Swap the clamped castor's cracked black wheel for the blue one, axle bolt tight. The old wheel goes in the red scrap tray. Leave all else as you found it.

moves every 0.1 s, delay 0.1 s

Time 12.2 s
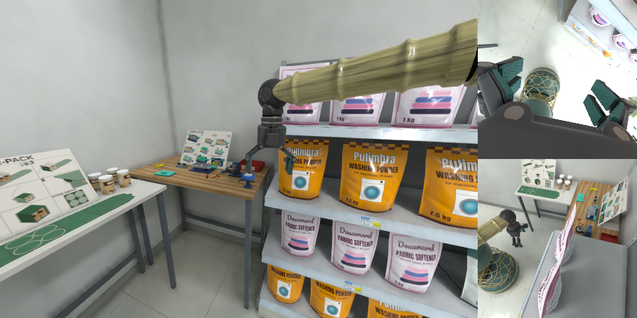C517 R522547369499600500600501492112e606484283 E504516

hold
R500498500
R500494500e500495500
R499489500e500489500
R499485500e500484500
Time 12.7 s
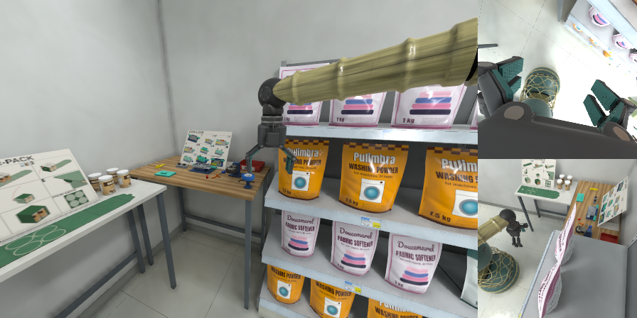C517 R523547369499600500600501492112e606485283 E504516

R499481499e500481500
R500476500e500478499
R500473500e499477499
R500475500e499478499
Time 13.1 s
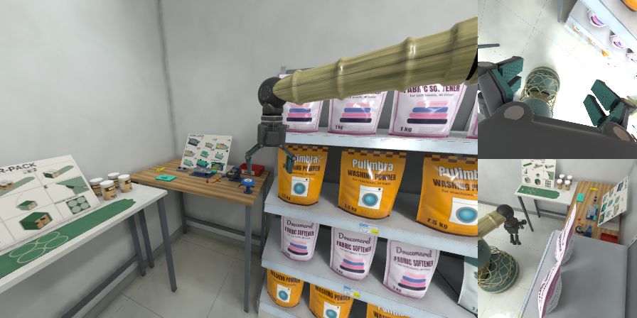C517 R523545370499600500600501492112e606484282 E504516

R499478500e500479499
R500479500e500479500
R500480499e500479500
R499480499e500479500
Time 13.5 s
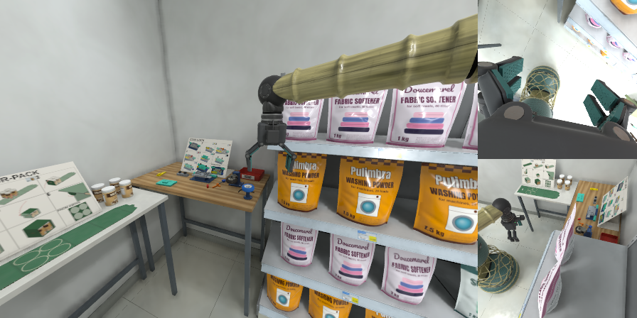C517 R523545369499600500600501492112e606484282 E504516

R499479500e500479500
R500479500e500479501
R500479500e500479500
R500480500e500479500
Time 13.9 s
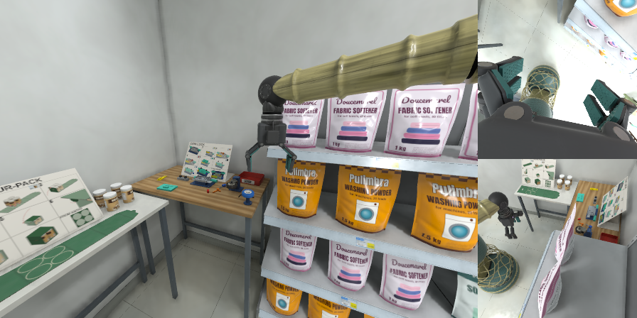C517 R523545369499600500600501492112e606484282 E504516

R499479500e500479500
R499479500e500479500
R500479500e500479500
R500479500e500479500
